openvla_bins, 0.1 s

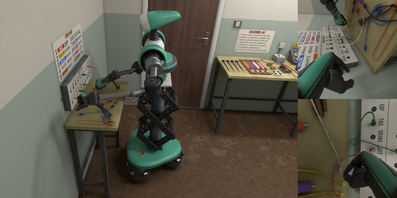R -413 -85 1867, -39 33 86, -84 27 -48, 0, tips 15 44 122, 17 53 123, 6 44 69, -10 41 61, -21 40 55. L -438 54 1395, -78 52 35, -3 53 -85, 10, tips 15 -29 124, 15 -65 125, 6 -43 74, -10 -40 66, -21 -39 60. Base. Camera 1768, 4 -85 -52

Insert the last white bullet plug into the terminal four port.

122 130 130 128 128 128 0 127 121 130 127 134 131 128 128 128 128 128 128 128 128 127 128 128 128 128 128 128 27 128 128 128 128 128 128 128 128 128 128 128 128 128 128 128 128 128 128
